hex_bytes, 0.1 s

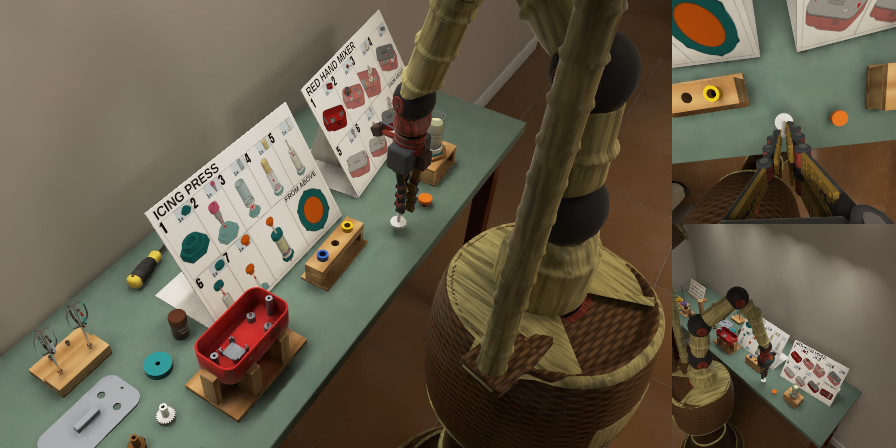R 155 1008 1072, 0 100 1, 62 -1 79, 6. Base. Camera 1960, 0 71 71, 100 -1 0

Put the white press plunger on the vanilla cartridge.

81D86A6BA7E57FE846FFF800800800
